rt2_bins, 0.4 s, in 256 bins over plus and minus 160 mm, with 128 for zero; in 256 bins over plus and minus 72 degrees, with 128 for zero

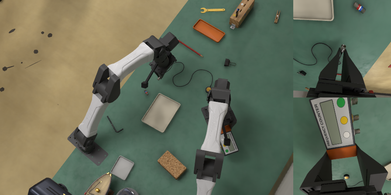R 458 -127 77, 0 -6 -100, -84 54 -3, 62. L 499 242 55, 14 -3 -99, 3 100 -3, 10. Camera 13 -340 1568, 22 34 -91, 64 -75 -12

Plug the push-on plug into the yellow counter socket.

0 117 128 136 136 133 72 80 107 63 156 108 105 168 254
